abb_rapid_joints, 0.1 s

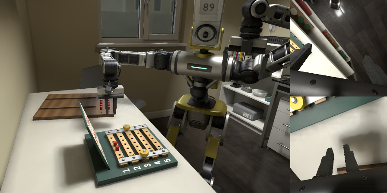R joints 92 70 -90 112 -89 91 0, 398 -314 80, 1 0 -100, 68 -74 1, 22. L joints 149 47 -109 110 -45 101 -119, 317 192 321, 0 0 -100, 0 100 0, 110. Torso joints 283. Base. Camera 1116 202 486, -84 -41 -35, -45 89 4
T_ROB_R: MoveAbsJ [91.8,69.6,-89.8,112.4,-89.1,91.5,0.1], vmax, fine, tool0;
T_ROB_R: g_MoveTo 22.4;
T_ROB_L: MoveAbsJ [149.1,47.2,-109.3,109.9,-45.0,101.5,-119.5], vmax, fine, tool0;
T_ROB_L: g_MoveTo 110.0;
Set_torso [283.0];
Set_base [0.0,0.0,0.0];

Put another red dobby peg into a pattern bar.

T_ROB_R: MoveAbsJ [90.9,80.6,-89.1,119.1,-88.9,91.4,-2.1], vmax, fine, tool0;
T_ROB_L: MoveAbsJ [149.1,47.2,-109.3,109.9,-45.0,101.5,-119.4], vmax, fine, tool0;
